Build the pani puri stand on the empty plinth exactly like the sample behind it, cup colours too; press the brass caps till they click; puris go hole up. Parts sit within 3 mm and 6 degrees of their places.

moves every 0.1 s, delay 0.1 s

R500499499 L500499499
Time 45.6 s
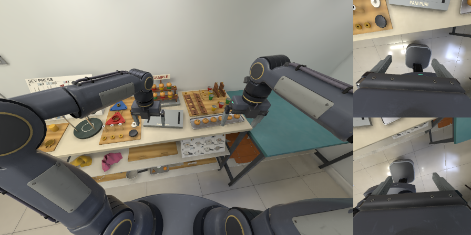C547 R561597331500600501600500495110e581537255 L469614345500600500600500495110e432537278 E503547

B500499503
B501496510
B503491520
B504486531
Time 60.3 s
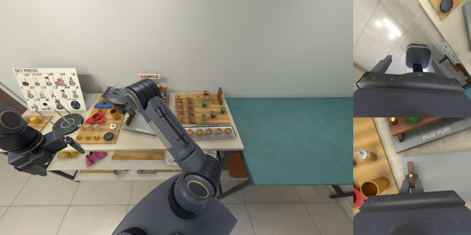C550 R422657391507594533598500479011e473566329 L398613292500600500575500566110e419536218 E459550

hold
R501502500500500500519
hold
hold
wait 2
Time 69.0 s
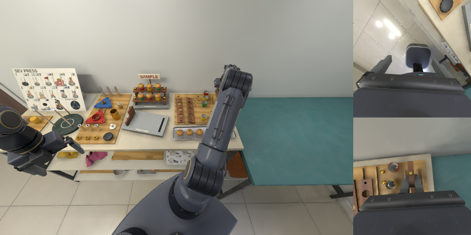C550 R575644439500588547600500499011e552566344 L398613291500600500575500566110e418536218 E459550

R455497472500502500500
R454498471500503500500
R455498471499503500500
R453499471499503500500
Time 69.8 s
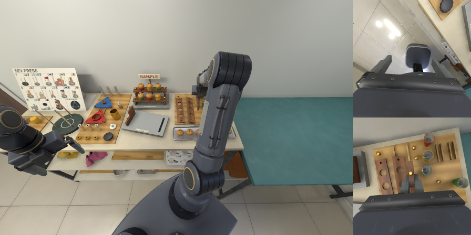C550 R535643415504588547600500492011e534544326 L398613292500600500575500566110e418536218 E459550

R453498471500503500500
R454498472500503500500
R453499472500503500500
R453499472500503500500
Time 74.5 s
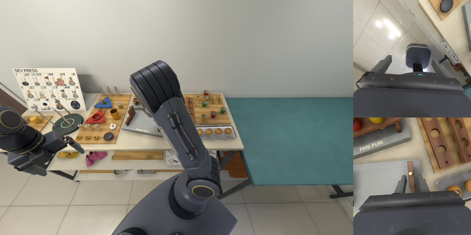C550 R476657380510589545598500479030e488543309 L398613292500600500575500566110e419536218 E459550

R502462499
R504463500500501500505
R508472502499505501500
R513485503497509503513
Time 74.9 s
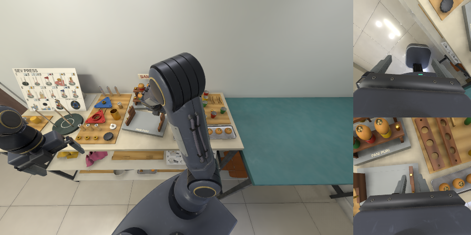C550 R477641381510589545598500478030e500537305 L398613292500600500575500566110e419536218 E459550

R519494503496514504500
R523498504496517505517
R527502505496517505500
R531505506496517505509
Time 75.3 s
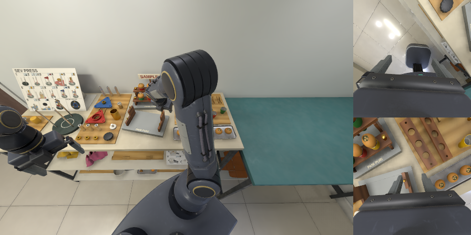C550 R485639382513592537590505457051e506536306 L398613292500600500575500566110e419536218 E459550

R530506507496517505500
R527507507496517505508
R523507509495517505500
R521507511495518506508
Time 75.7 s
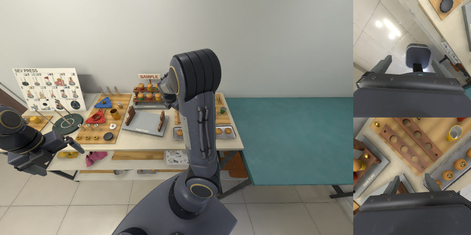C550 R498642386514595527576507435068e509537311 L398613292500600500575500566110e419536218 E459550

R517507512496517506500
R515507513496517505508
R512506515496517505500
R509506517495517505509
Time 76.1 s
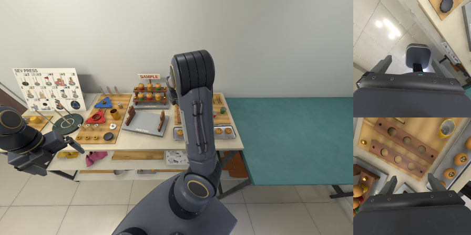C550 R505645392512598517555508417084e509541319 L398613292500600500575500566110e419536218 E459550

R506506519495517505500
R503506520496517505508
R500507523496517505500
R499509525496517505508
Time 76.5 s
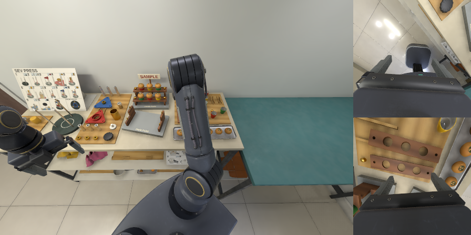C550 R507648401507599507531504405101e506547329 L398613292500600500575500566110e419536218 E459550

R499511522496517506500
R499512518497516505500
R499514512498510503500
R500515507
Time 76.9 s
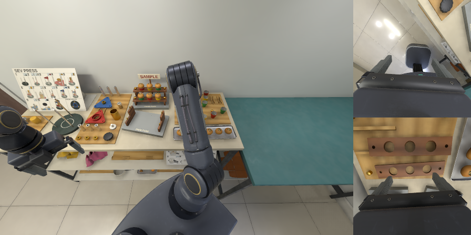C550 R506654410501600500507500400109e504557340 L398613292500600500575500566110e419536218 E459550

R500509503
R500502500
hold
hold
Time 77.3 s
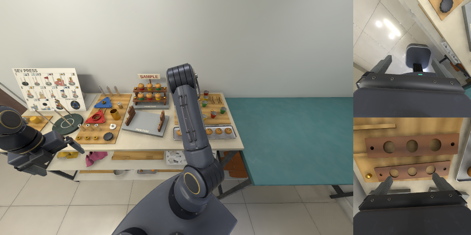C550 R506657412500600499506499400109e504561343 L398613292500600500575500566110e419536218 E459550

hold
hold
R500509498
R500518498
R500522498500500501500
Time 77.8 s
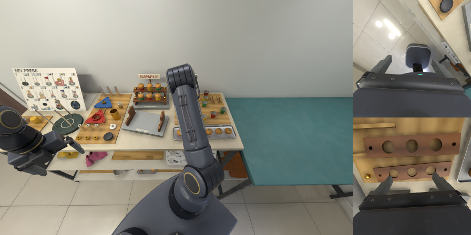C550 R506660412500600500506500400109e504562344 L398613292500600500575500566110e419536218 E459550

R500520499
R501516499
R500511498
R500506498
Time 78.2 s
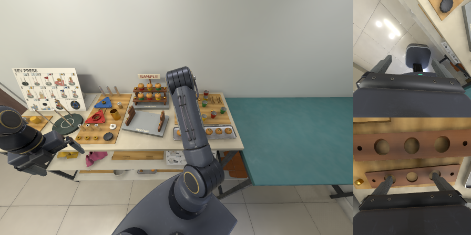C550 R506668412499600500506500400109e503565347 L398613292500600500575500566110e419536218 E459550

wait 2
R500499499500500500460
R500499499500500500460
R500499499501500500460
hold
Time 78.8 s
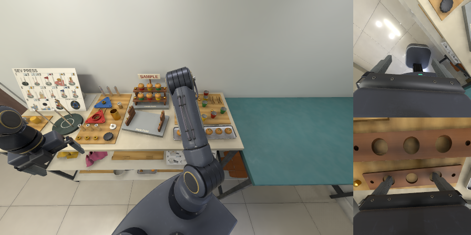C550 R506670411499600500506500400109e503566347 L398613292500600500575500566110e419536218 E459550

R500499499500500500500
R501499500500500500460
R501499499500500500490
R500499499500500500490
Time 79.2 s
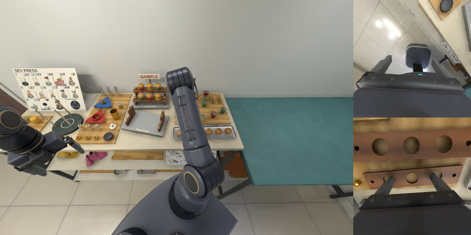C550 R506670412499600500506500400099e503566347 L398613292500600500575500566110e419536218 E459550

R500499499500500500490
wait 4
R500485498
R500470495
R500460489
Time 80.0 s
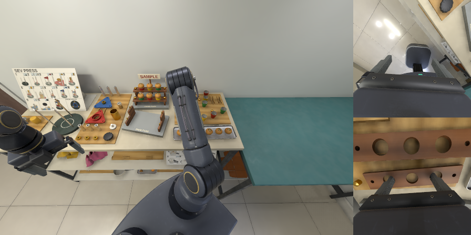C550 R506667411499600500506500400099e503565346 L398613291500600500575500566110e419536218 E459550

R500457483500499500500
R501464477500493500500
R501473472499487499500
R500480467499484499500
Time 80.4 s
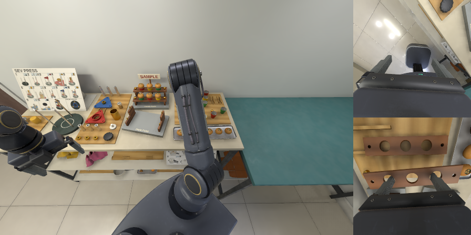C550 R506651405499600501511501401099e506553336 L398613292500600500575500566110e419536218 E459550

R499485463500483500500
R497489460500483500500
R494490461500482500500
R488490465500482500500
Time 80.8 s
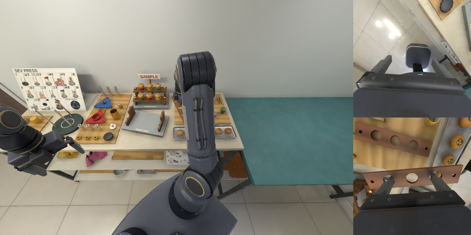C550 R506644390500600501535501406099e513543324 L398613292500600500575500566110e419536218 E459550

R482490471499483500500
R476491477499483500500
R471491482500483500500
R465490487500483500500
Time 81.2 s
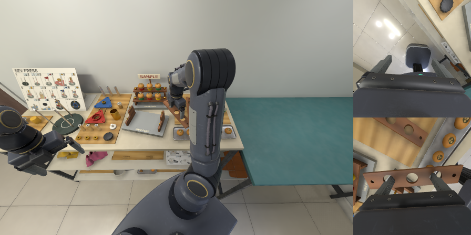C550 R498640377500600500559500419099e518538315 L398613292500600500575500566110e419536218 E459550

R460490491500483500500
R456490495500482500500
R455490498500483501500
R453490499500482501500
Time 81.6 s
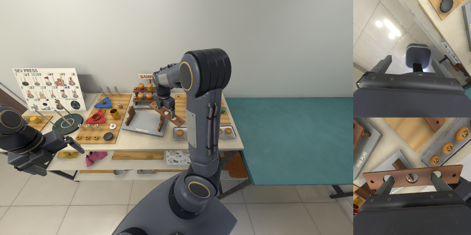C550 R481636373500600500578500438099e514538314 L398613292500600500575500566110e419536218 E459550

R454492498500482500500
R457495498500482500500
R462499499500484501500
R467505499500485501500
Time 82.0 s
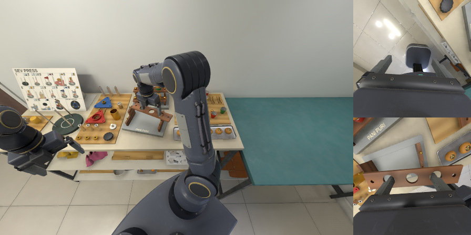C550 R461633373500600500592500461099e504541317 L398613292500600500575500566110e419536218 E459550

R473513499500487500500
R479525499500492500500
R484533499
R492529499
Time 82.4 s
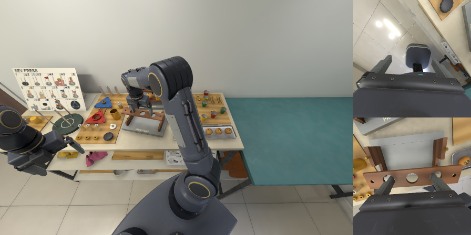C550 R448640373500600500598500479099e495546320 L398613292500600500575500566110e419536218 E459550

R497522499
R500510499
hold
hold
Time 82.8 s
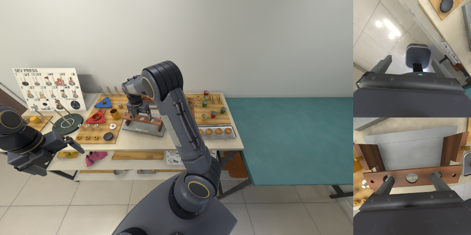C550 R446650372500600500598500479099e490549323 L398613292500600500575500566110e419536218 E459550

hold
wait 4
R501506499
R502512500
R502513500
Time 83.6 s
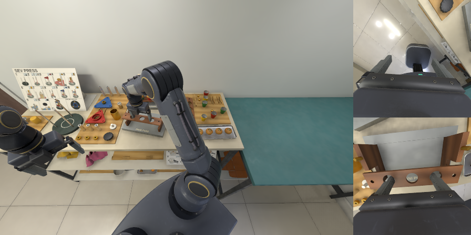C550 R446651373500600500598500479099e490550323 L398613292500600500575500566110e419536218 E459550

R501511500
R501511499501500500500
R501510499
R501505499
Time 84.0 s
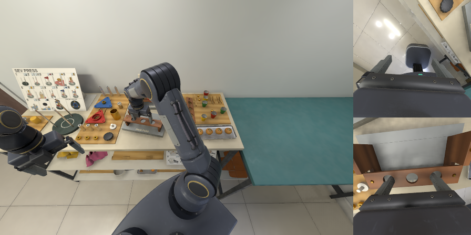C550 R446656373500600500598500479099e488552325 L398613292500600500575500566110e419536218 E459550

hold
R500501499
hold
R501501499500500500511
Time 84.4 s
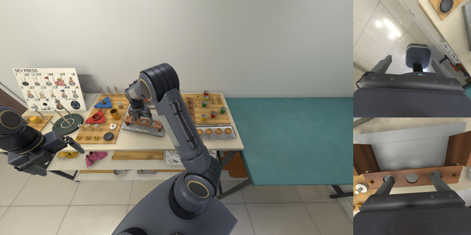C550 R446657373500600500598500479099e488552325 L398613292500600500575500566110e419536218 E459550

hold
hold
hold
hold
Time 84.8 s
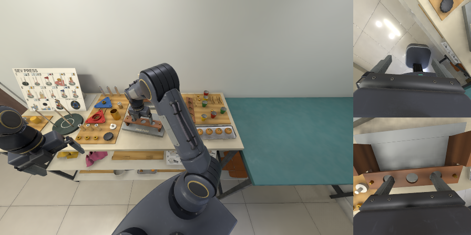C550 R446658373500600500598500479107e488552325 L398613292500600500575500566110e419536218 E459550

hold
hold
hold
R502486500
R505474501
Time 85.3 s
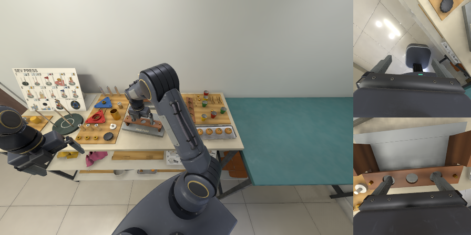C550 R446657372500600500598500479110e488552325 L398613292500600500575500566110e419536218 E459550

R513472501499504501500
R521476503498509502500
R530484505498513502500
R536490506498516503500
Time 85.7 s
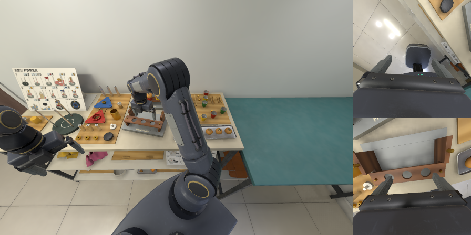C550 R453646374498600499596502471110e495547323 L398613292500600500575500566110e419536218 E459550

R540494507498517503500
R543497508497517503500
R543499508497517503500
R543500508498518503500
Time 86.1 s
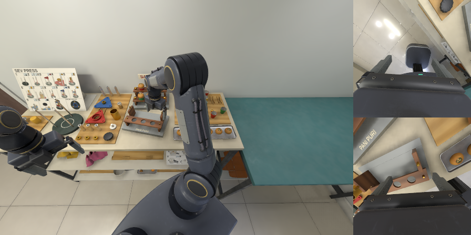C550 R471644377492600496585504447110e506543322 L398613292500600500575500566110e419536218 E459550

R542500507498518503500
R542500508497517503500
R543500509497517502500
R544500511498517502500
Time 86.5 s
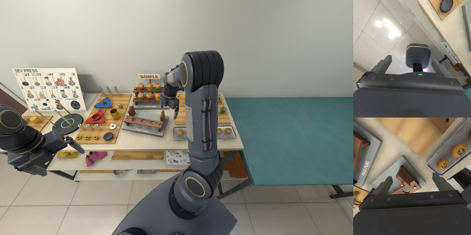C550 R489645381487599495568505426110e515542323 L398613292500600500575500566110e419536218 E459550

R541500514498517503500
R539500517498518503500
R535500519498517503500
R530499521497517503500
